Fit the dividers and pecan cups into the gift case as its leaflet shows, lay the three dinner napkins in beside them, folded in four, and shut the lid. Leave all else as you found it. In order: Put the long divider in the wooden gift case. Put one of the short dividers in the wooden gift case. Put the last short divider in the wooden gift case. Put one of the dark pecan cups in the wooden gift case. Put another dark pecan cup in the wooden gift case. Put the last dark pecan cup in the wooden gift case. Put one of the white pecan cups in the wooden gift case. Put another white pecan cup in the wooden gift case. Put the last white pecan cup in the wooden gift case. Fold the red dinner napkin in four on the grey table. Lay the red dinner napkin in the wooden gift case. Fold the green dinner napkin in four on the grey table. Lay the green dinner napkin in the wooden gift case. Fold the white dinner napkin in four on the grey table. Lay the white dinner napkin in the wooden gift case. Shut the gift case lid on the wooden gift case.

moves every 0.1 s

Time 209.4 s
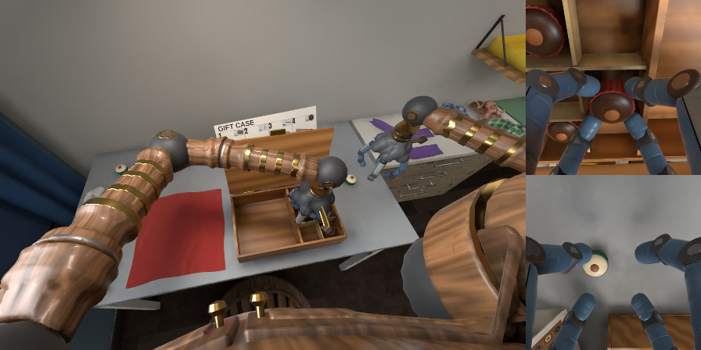C556 R608665369500600500443500418070t500455679i545500679m500545679r455500679e659580280 L535676329495600508443504418044t500530679i533499679m500467678r469500679e435600336

L499507499
L499506499e502500500
L499504499
hold
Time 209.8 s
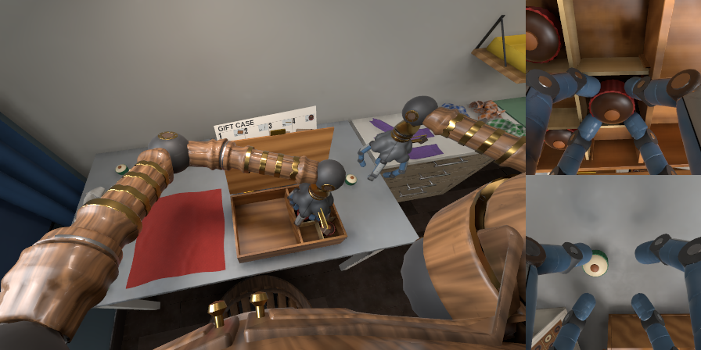C556 R608665369500600500443500418070t500455679i545500679m500545679r455500679e659580280 L534679330495600508443504418044t500530679i532500679m500467678r469500679e435601336

L500501499
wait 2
Lt500493497i491500496m501509497r509500496
L499500499t500498499i497500499m500503499r503500499
L499499499t500501500i501500500m500499500r499500500
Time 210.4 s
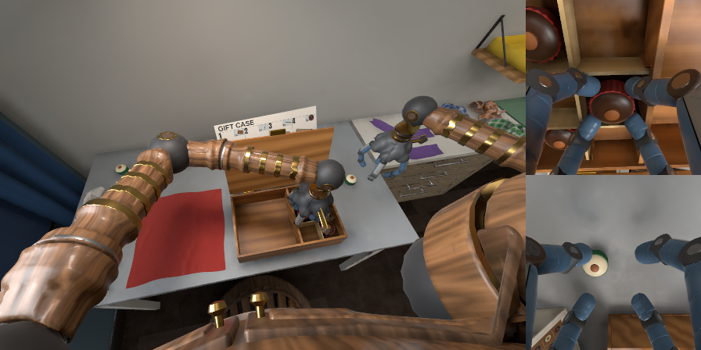C556 R608665369500600500443500418070t500455679i545500679m500545679r455500679e659580280 L534679330495600508443504418045t500531679i533500679m500466679r469500679e434601336

Lt500501500i501500500m500499500
L500498498t500502500i502500500m500498500r498500500
Lt500502500i503500500m500498500r497501500
Lt500506500i506500500m500495500r494501500
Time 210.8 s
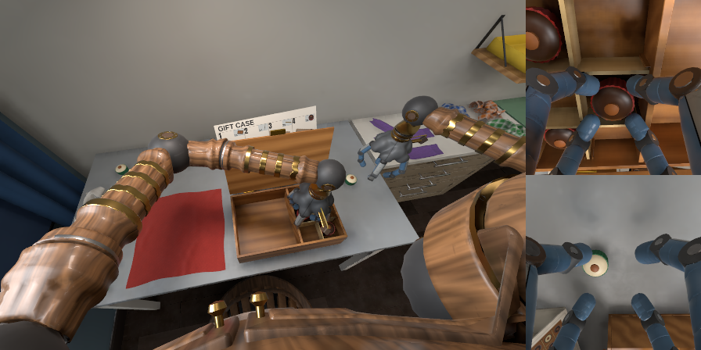C556 R608665369500600500443500418070t500455679i545500679m500545679r455500679e659580280 L535678329495600508443504418050t500533679i534500678m500464679r466500679e435601336

L499499499i507500501m500496500r494501500
Li508500501r494500500
Lt500504500i508500501r495500500
Lt500504500i509500501r495501500
L498497499t500505501i509500503m498497501
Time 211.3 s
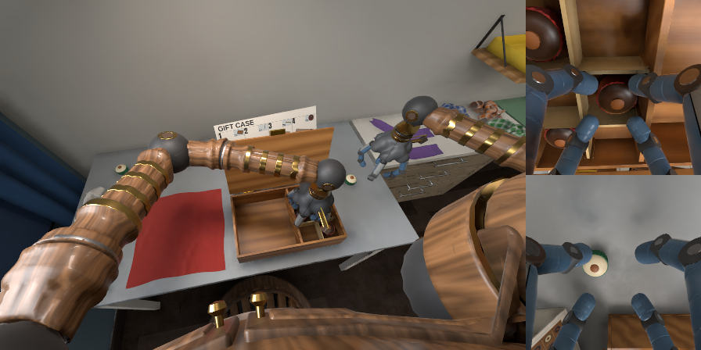C556 R608665369500600500443500418070t500455679i545500679m500545679r455500679e659580280 L535678330495600508443504418054t500536678i536500677m501462678r462499678e435601336

L499493499i509499503m498496501r496501501
L499489498t500502501i504499501m499500500
L499487498t500498499i496499498m500506498r504500499
L499487499t500494498i489500497m501511496r510500497
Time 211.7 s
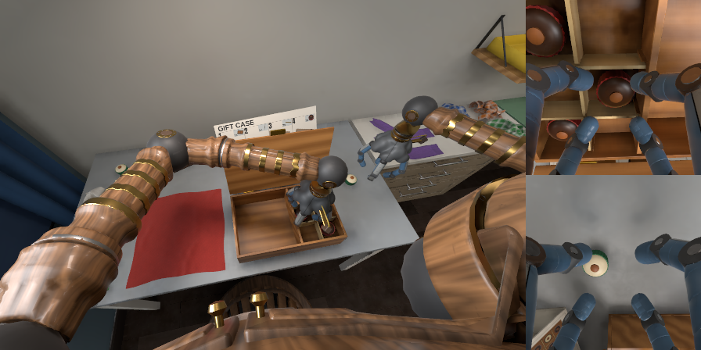C556 R608665369500600500443500418070t500455679i545500679m500545679r455500679e659580280 L534674329495600508443504418057t500538678i541500678m499462678r460500678e434599336

L500491499t500492497i488500496m501512496r512500496
L499495499t500503502i502500502m500496502r498500502
L499498499t500505502i505500503r494500503
Lt500505502
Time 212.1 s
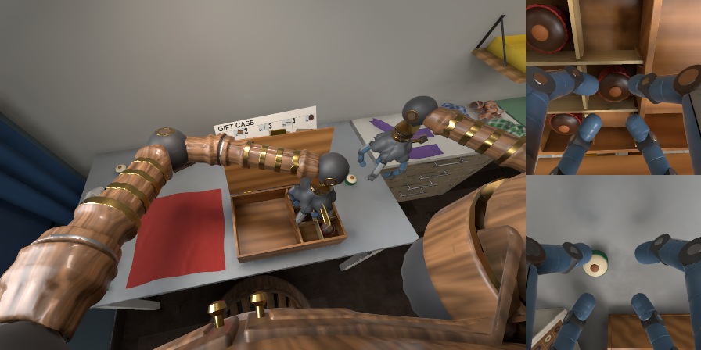C556 R608665369500600500443500418070t500455679i545500679m500545679r455500679e659580280 L534672329495600508443504418052t500537679i537500678m500465678r464500678e434598337

hold
Lt500503500i503500500m500497500r497500500
L497497498t500506500i506500500m500494500r494500500
R499499499 L495494498
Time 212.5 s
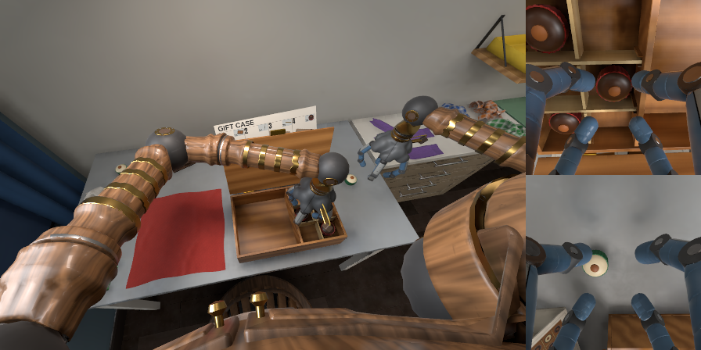C556 R608665369500600500443500418070t500455679i545500679m500545679r455500679e659580280 L534671329495600508443504418061t500541679i540500679m500460679r460500679e434598337

R498500499 L491488498
R497500500 L486483497e490490503
R497500500 L481479495e485489503
R497500500 L476477494e480490502
